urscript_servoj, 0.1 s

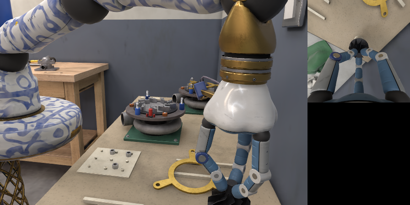R joints 16 63 -26 39 24 81 -37, 638 -267 113, -1 0 -100, 100 7 -1, 10, tips 0 -12 147, 11 7 147, -12 7 146. Torso joints 522. Base. Camera 580 -574 317, -17 94 -28, 98 18 1
servoj([0.2846, 1.1083, -0.4604, 0.6828, 0.4136, 1.4157, -0.6403])
rq_move(238)
set_thumb([0.000, -0.012, 0.147])
set_index([0.011, 0.007, 0.147])
set_middle([-0.012, 0.007, 0.146])
set_torso([0.522])
set_base([0.000, 0.000, 0.0000])

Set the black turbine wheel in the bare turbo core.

servoj([0.2934, 1.0929, -0.4596, 0.6312, 0.4069, 1.4773, -0.6271])
rq_move(234)
set_thumb([0.000, 0.010, 0.134])
set_index([-0.013, -0.009, 0.127])
set_middle([0.013, -0.008, 0.128])
set_base([0.000, 0.000, 0.0001])
